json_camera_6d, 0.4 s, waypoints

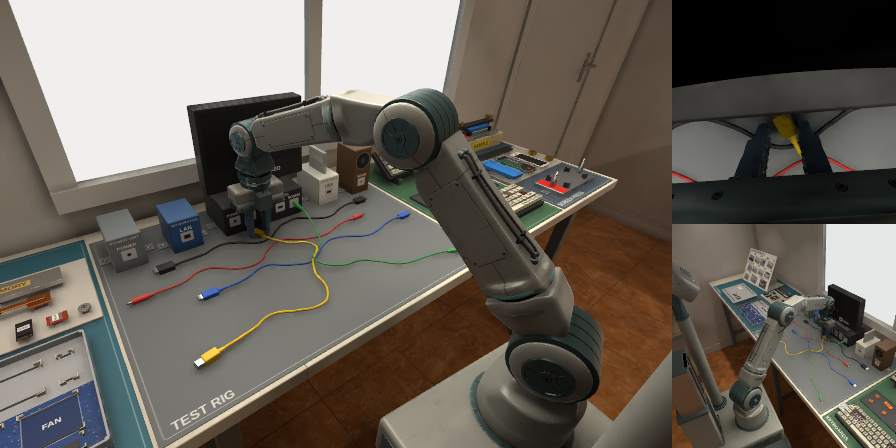R -179 14 857, -6 83 55, 79 -30 53, 27. Camera 505, 4 -84 -54
{"arm": {"position": [-0.179, 0.014, 0.857], "rotation": [-0.605, -0.469, 0.643, 0.794, -0.296, 0.531], "gripper": 0.027}}

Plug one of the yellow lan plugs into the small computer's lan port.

{"arm": {"position": [-0.179, 0.015, 0.857], "rotation": [-0.602, -0.504, 0.619, 0.794, -0.302, 0.527], "gripper": 0.027}}
